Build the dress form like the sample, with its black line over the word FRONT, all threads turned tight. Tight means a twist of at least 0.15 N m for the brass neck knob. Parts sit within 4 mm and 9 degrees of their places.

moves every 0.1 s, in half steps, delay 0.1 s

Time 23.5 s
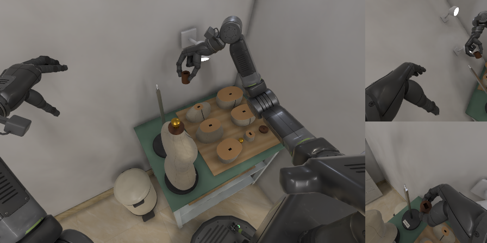C553 R498617396472587459418500557026t515526624i524566625m506569625r490543555l478542551e575639377 L420581339509582557488557419096t515512623i521394624m504394625r487393622l472396602e443610250

R422432471502450500500
R412460462500464500500
R410488458500480500500
R426508463500490502500
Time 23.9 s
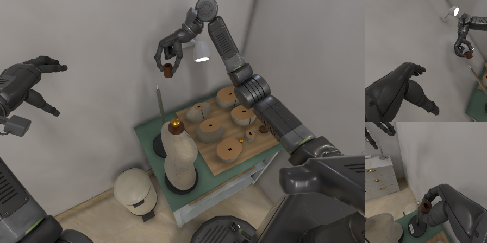C553 R482606390486587453404500529026t515526624i524566625m506569625r490543555l478542551e558618372 L420581339509582557488557419096t515512623i521394624m504394625r487393622l472396602e443610250

R452510475502498502500
R477510486
hold
hold
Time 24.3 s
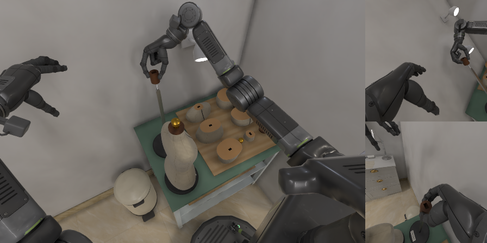C553 R472608385487587453404500526026t515526624i524566625m506569625r490543555l478542551e551615367 L420581339509582557488557419096t515512623i521394624m504394625r487393622l472396602e443610250

hold
hold
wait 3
R504496496
hold
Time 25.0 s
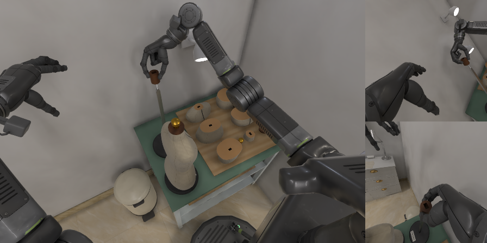C553 R472608385487587453404500527026t515526624i524566625m506569625r490543555l478542551e551616368 L420581339509582557488557419096t515512623i521394624m504394625r487393622l472396602e443610250

hold
R502498498
R502504498
R504514496
R506524494500502502500
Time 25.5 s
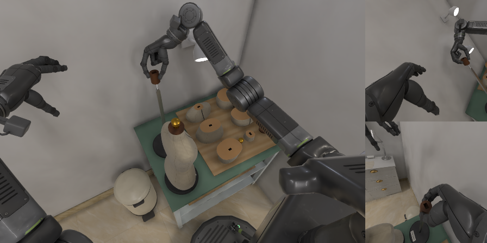C553 R473608385487587453404500527026t515526624i524566625m506569625r490543555l478542551e551616368 L420581339509582557488557419096t515512623i521394624m504394625r487393622l472396602e443610250

R506530496
R504532498
R502532498
R500536498
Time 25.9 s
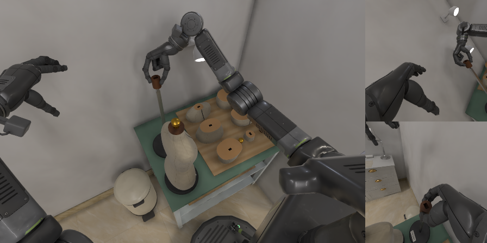C553 R473614385485587453404499528026t515526624i524566625m506569625r490543555l478542551e552624369 L420581339509582557488557419096t515512623i521394624m504394625r487393622l472396602e443610250

R502542498
R502558498
R502578498
R502592498
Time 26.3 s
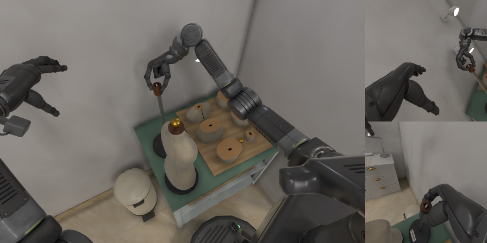C553 R473624385485587453404499528026t515526624i524566625m506569625r490543555l478542551e554632369 L420581339509582557488557419096t515512623i521394624m504394625r487393622l472396602e443610250

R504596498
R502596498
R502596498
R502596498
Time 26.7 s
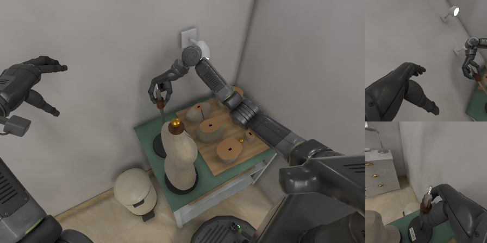C553 R473644385485587453404499528026t515526624i524566625m506569625r490543555l478542551e558646368 L420581339509582557488557419096t515512623i521394624m504394625r487393622l472396602e443610250

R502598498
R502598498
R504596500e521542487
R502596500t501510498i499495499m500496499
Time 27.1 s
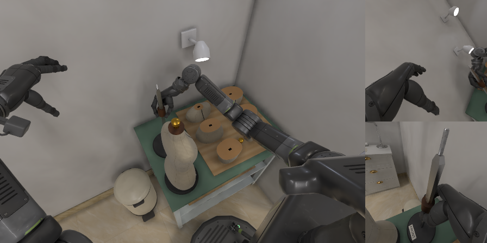C553 R473665384486587453404499527014t515534622i523562624m506563623r490543555l478542551e563658365 L420581339509582557488557419096t515512623i521394624m504394625r487393622l472396602e443610250

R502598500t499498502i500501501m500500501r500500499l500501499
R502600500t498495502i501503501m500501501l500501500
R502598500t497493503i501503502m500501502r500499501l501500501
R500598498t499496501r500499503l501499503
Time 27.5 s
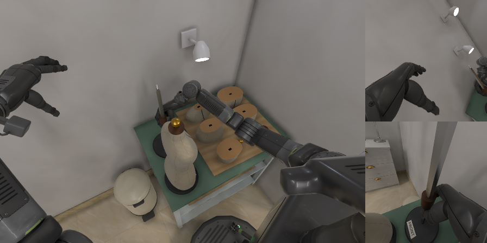C553 R473685385485587453404499528009t516536622i523560624m506562623r490543555l478542550e566667362 L420581339509582557488557419096t515512623i521394624m504394625r487393622l472396602e443610250

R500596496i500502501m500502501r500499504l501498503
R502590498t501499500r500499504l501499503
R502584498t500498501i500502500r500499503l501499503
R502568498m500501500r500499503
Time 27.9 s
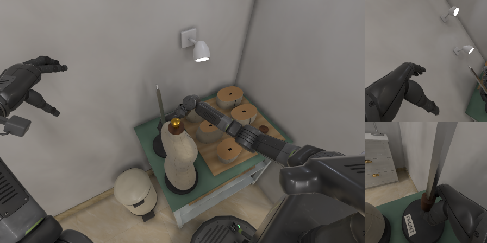C553 R473706385486587453404499527016t515532623i523563625m506564625r490542559l479541553e566673357 L420581339509582557488557419096t515512623i521394624m504394625r487393622l472396602e443610250

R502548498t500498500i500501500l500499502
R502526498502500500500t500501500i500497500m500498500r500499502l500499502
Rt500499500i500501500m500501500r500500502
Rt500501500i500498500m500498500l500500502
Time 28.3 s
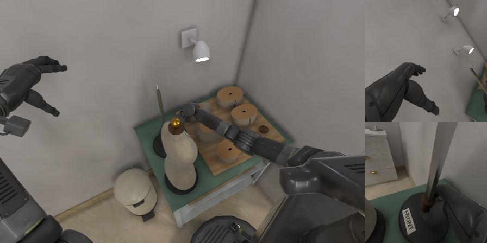C553 R473717385486587453404499527019t515530624i523564625m506564625r490541562l479539556e565675355 L420581339509582557488557419096t515512623i521394624m504394625r487393622l472396602e443610250

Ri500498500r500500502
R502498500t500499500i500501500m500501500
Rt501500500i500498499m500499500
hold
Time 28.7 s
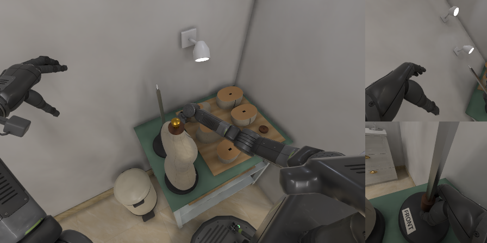C553 R473718385486587454404499528018t515530624i524564626m506563625r490541564l478539558e565675355 L420581339509582557488557419096t515512623i521394624m504394625r487393622l472396602e443610250

Rt500499500i500499500m501500500
R502500498t500495500i500504500m500505500r500500501l501500501
Rt500491500i500509500m500509500
R502502498t500491500i500510500m500510500r500500501l500500501
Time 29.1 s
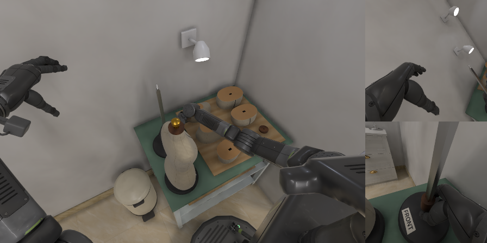C553 R473718385486587454404499527021t515529624i524564625m506564625r490541565l479539558e565675355 L420581339509582557488557419096t515512623i521394624m504394625r487393622l472396602e443610250

R500502500
R500502500t500497500
R502500500
R502500498
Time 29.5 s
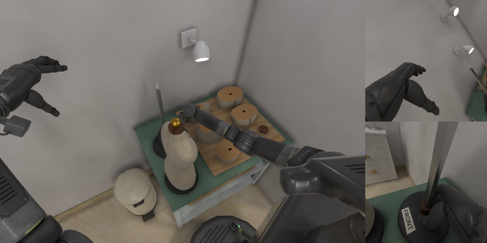C553 R473719385486587453404499528039t515520624i524574625m506574625r490541566l478539559e565674355 L420581339509582557488557419096t515512623i521394624m504394625r487393622l472396602e443610250

hold
hold
hold
Rt500505500i500495500m500496500
hold
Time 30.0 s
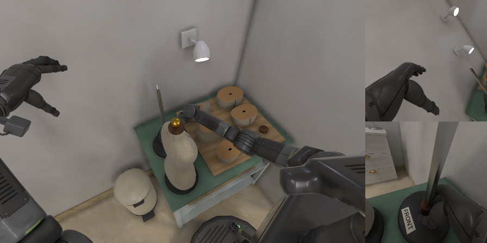C553 R473719385486587454404499528039t515520624i524574625m506574625r490541566l478539559e565675355 L420581339509582557488557419096t515512623i521394624m504394625r487393622l472396602e443610250

R502496498t500505500i500495500m500496500
Rt500504500i500495500m500495500
Rt500503500m500501500
Rt500501500i500499500m500499500
